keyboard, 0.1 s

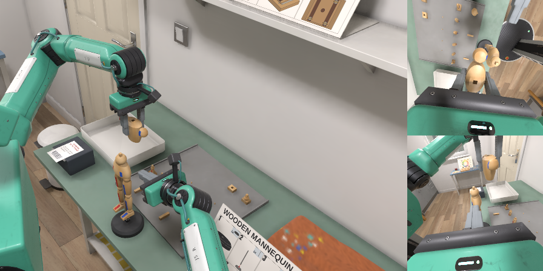R -127 703 755, -65 27 71, 74 0 67, 0. L -173 646 897, 0 100 1, -73 1 -68, 42. Base. Camera 1795, 3 60 80, 100 -5 0

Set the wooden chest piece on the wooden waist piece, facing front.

L> a6 f2 s11 x10
